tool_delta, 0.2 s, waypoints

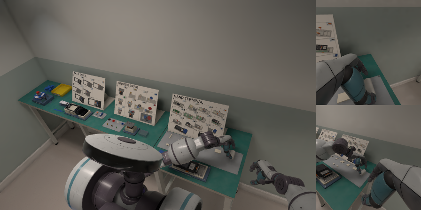R 365 1084 625, -34 92 21, 23 -14 96, 29, tips 22 24 153, 22 92 155, 8 55 93. L 332 1207 881, 41 88 -23, -48 0 -88, 43, tips 21 -14 153, 21 -101 155, 8 -54 93. Base. Camera 1259, -9 64 76, 99 13 0

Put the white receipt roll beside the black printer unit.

R500500500500500500501t500500500i500500500m500500500 L494500513500500499501t500500500i500499500m499500500 B500500500
